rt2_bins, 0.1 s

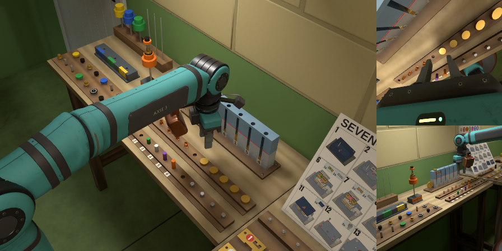R 565 -47 98, 0 1 -100, -62 -79 -1, 36. Camera -64 -468 885, 57 44 -70, 60 -80 -1

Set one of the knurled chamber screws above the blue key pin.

0 127 127 117 128 128 128 171
